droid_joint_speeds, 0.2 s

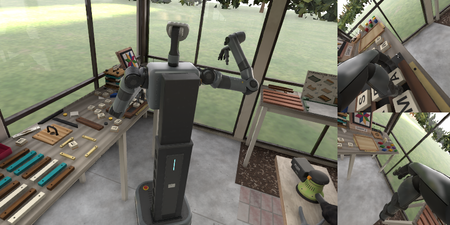R joints -27 73 70 125 93 -98 15, 361 -487 1296, 0 0 -100, 100 0 0, 96, tips 17 -13 122, 29 106 123, 6 107 125, -18 107 121. L joints 11 23 -26 105 28 -67 -3, 550 121 881, -2 0 -100, -81 59 2, 46, tips 17 -14 124, 26 -76 125, 6 -77 125, -14 -42 56. Torso joints 745. Base. Camera -1075 325 1744, 83 -24 -51, -23 -97 8

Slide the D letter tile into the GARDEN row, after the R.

[0.00, 0.00, 0.00, 0.00, 0.00, 0.00, 0.00, 0.00, 0.000, 0.000, 0.000, 0.000, 0.000, 0.000, 0.000, 0.000, 0.000, 0.000, 0.000, 0.000, 0.06, 0.04, 0.06, 0.20, 0.05, -0.23, 0.08, 0.53, 0.000, 0.000, 0.000, 0.000, 0.000, 0.000, 0.000, 0.000, 0.000, 0.000, 0.006, 0.021, 0.000, 0.000, 0.000, 0.00]
